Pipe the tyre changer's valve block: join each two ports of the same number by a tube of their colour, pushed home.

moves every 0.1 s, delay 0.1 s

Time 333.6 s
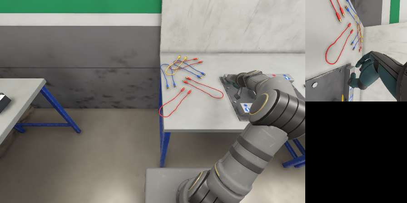C550 R608637393552580530449500586011t514523591i515556592m505537562e566563294 E500550

R490546503500494501500e523522506
R494537502e519519504
R497525500e513513502
Re508508501
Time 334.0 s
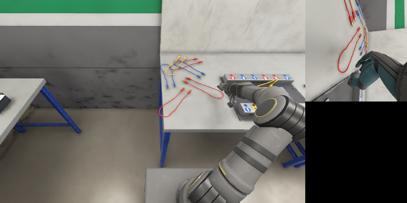C550 R605651394549581533443500582011t514523591i515556592m505537562e574570296 E500550

hold
R500501500
hold
hold
R503508503
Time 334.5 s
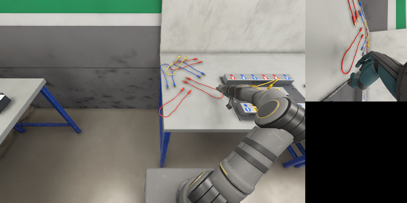C550 R605653394549581534443500582011t514523591i515556592m505537562e575572296 E500550

R506516505499500500500
R508523506
R508525506
R506523504
